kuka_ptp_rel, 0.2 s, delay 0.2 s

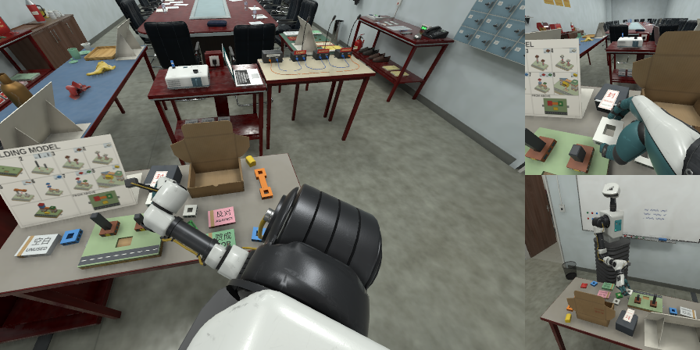R joints 9 3 99 -17 -61 77, 548 -284 142, 54 30 -79, 48 -88 0, 44, tips 15 17 124, 23 76 126, 6 76 125, -10 43 56, -22 42 51. Torso joints 426. Base. Head -65 48. Camera 25 -73 730, 29 -60 -74, -90 -43 0

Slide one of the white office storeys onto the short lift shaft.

PTP_REL {A1 -0.05, A2 -0.11, A3 0.13, A4 -0.12, A5 -0.05, A6 -0.05}
GRIP(29.1)
SET_base({forward -8.4, left -3.5, turn_left 1.37})
